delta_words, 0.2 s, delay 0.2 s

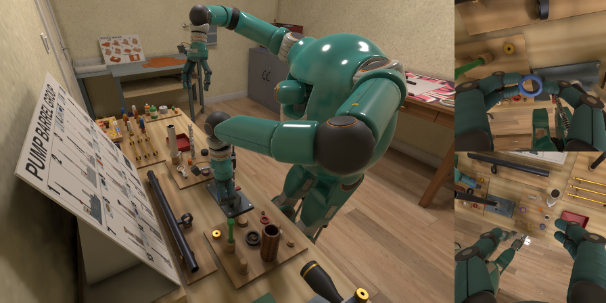R -120 279 889, -10 94 -33, -74 15 65, 86, tips 0 -56 146, 12 47 147, -12 48 147. L -21 506 537, 1 100 -3, -29 3 96, 30, tips 0 26 129, 12 -20 130, -12 -23 130. Base. Camera 617, -1 54 84, 100 1 0

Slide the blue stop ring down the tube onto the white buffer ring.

R down 1 close 29t500514500i500485500m500485500 L left 17 up 94 away 18 cw 16 close 15t500495497i500503499m500506498 B500500500
